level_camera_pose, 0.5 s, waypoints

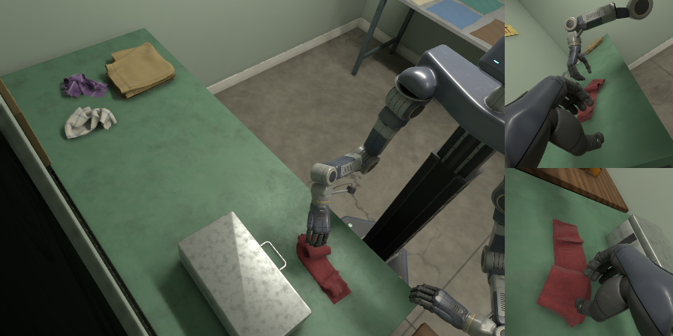R 344 1156 564, 0 100 -7, 0 -7 -100, 37, tips 15 21 124, 21 73 126, 4 73 126, -13 74 122, -28 76 109. L 647 1118 343, -34 88 33, 63 47 -62, 45, tips 15 -17 124, 21 -77 125, 4 -77 125, -13 -77 121, -28 -79 109. Base. Camera 2041, 8 80 59, 100 -10 0
R586789391500600493500493400037t500500500i500500500m500500500r500500500l500500500 L662780336466588533563547438045t500500500i500500500m500500500r500500500l500500500 B500500500

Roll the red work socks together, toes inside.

R585788384499599516507516402039t500499500i500501500m500502500r500501500
